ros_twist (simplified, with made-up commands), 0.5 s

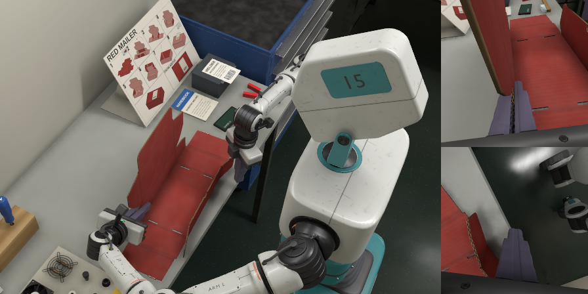R 342 -118 48, 0 4 -100, -83 56 3, 0. L 539 104 36, 5 -86 -50, -100 -6 1, 3. Base. Camera -9 868 1477, 25 -58 -78, -89 -46 6

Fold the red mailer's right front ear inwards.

right_twist: {linear: {x: 0.001, y: -0.002, z: -0.012}, angular: {x: -0.01, y: -0.01, z: -0.05}}
right_gripper: {position: 0.000}
left_twist: {linear: {x: 0.000, y: 0.000, z: 0.000}, angular: {x: 0.00, y: 0.00, z: 0.00}}
left_gripper: {position: 0.000}
cmd_vel: {linear: {x: 0.000, y: 0.000}, angular: {z: 0.000}}
